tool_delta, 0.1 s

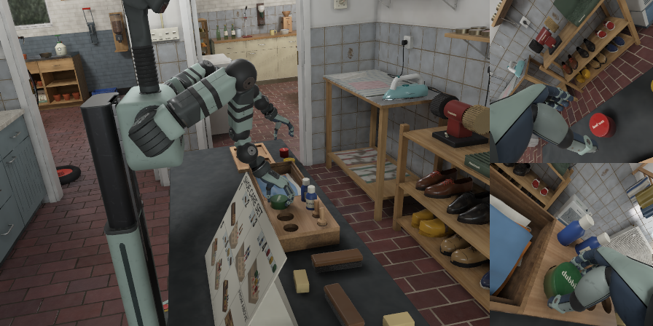R 67 645 1187, 0 100 1, 97 0 -24, 53, tips 13 5 105, 18 70 105, 3 71 105, -11 65 103. L 134 625 1776, 0 100 0, -94 0 -35, 72, tips 12 3 104, 18 -82 106, 3 -82 106, -11 -82 103. Base. Camera 728, -3 39 92, 100 8 0

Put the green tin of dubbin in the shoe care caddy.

R500500501500500500485t500521498i499487499m501492498r500499500 L500500500500500500499t500500500i500500500m500500500r500500500
